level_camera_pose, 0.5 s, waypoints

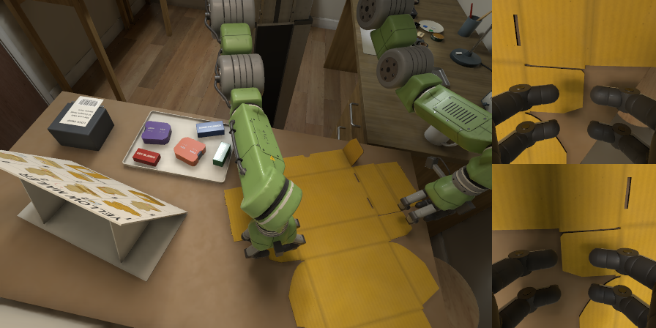R 96 600 188, 15 99 3, 96 -16 21, 25, tips 19 -21 131, 18 21 131, -18 21 131, -18 -20 130. L 467 600 271, -15 99 -4, 96 16 21, 25, tips 18 21 130, 18 -21 130, -18 -21 131, -18 21 130. Base. Camera 642, 5 82 56, 100 -6 0
R524650297515599503596484521025t500500500i500500500m500500500r500500500 L617650318485599496596516521025t500500500i500500500m500500500r500500500 B500500500

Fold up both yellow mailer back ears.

R524660297516599504596484522024t500500499i500499500m500499500 L616660318485599497596516521025m500501500
